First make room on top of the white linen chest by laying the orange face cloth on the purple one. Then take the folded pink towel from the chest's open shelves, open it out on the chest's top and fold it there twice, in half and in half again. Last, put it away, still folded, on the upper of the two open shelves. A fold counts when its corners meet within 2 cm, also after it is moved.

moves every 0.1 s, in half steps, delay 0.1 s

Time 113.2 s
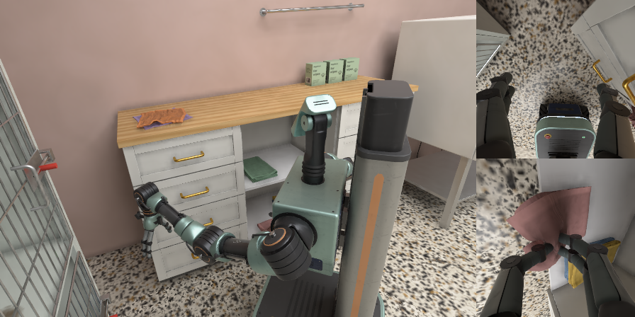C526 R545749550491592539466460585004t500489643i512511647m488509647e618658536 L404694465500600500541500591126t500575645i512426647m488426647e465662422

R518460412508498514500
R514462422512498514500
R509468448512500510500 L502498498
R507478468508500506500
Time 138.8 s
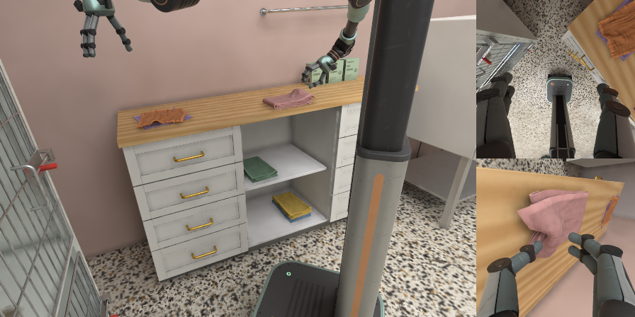C526 R582569594430571490434431470037t500472645i512526647m488526646e612477539 L404509465500600500541500591126t500575645i512426647m488426647e465477422

R514518488487502476500t500501500i500499500m500499500
R512524490489504476500
R506530492494502480500
R502536492500502486500
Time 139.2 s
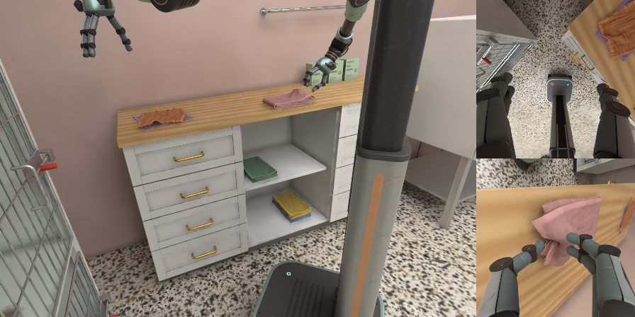C526 R585575592443581485423441477034t500474645i512525646m488525646e610477540 L404509465500600500541500591126t500575645i512426647m488426647e465477422

R496538492504502492500
R492534494506502496500
R486522494
R482510492500500500500
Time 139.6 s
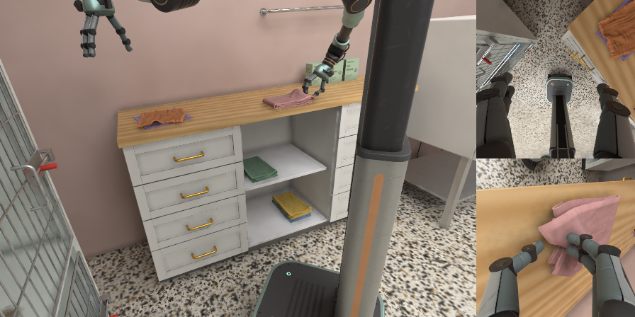C526 R583583591446583488420444476034t500473645i512525646m488525646e608482538 L404509465500600500541500591126t500575645i512426647m488426647e465477422

R478500490498500502500
R476498489496498502500
R480498492496498502500
R482498492496500502500m500501500
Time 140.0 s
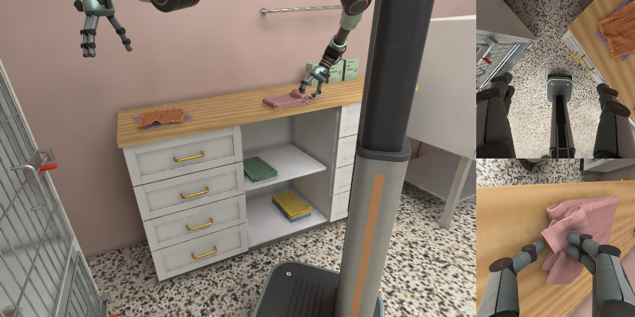C526 R578584590445582485421443477034t500473645i512525646m488525646e607483538 L404509465500600500541500591126t500575645i512426647m488426647e465477422

R490496494498500502500
hold
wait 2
R500498496i500499500
R498498494t500504500i500495500m500496500
